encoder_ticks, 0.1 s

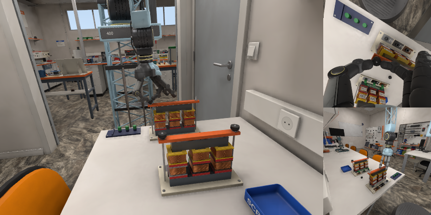R joints -13 52 5 133 21 -6 -121, 460 136 192, -1 3 -100, -44 90 3, 17, tips 0 -22 158, 30 113 166, 0 18 160, -30 116 164. Torso joints 759. Camera 1231 133 430, -94 7 -34, 9 99 -6
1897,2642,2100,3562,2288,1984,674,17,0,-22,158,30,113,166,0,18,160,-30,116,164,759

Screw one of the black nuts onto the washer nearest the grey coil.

1927,2645,2132,3568,2433,1958,855,2,0,-15,155,30,112,166,0,9,156,-30,108,169,759
